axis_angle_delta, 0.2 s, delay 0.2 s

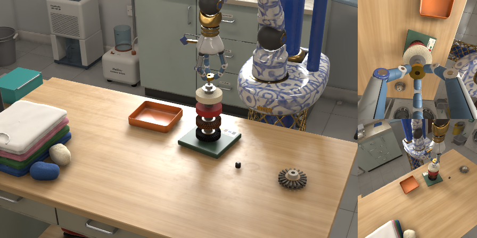R 478 -93 279, -1 0 -100, -91 41 1, 28, tips 0 -23 145, 19 11 145, -18 11 145. Base. Camera 2023 522 1105, -77 -37 -52, -42 91 -2

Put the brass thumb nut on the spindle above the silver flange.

position: -0.1 -0.1 -1.0; rotation: -0.28 -0.95 -0.15 0.1; gripper: 1.3; thumb: 0.0 1.8 -0.8; index: -2.4 -1.4 -1.5; middle: 2.3 -1.1 -1.3
base: 0.0 0.0 0.0
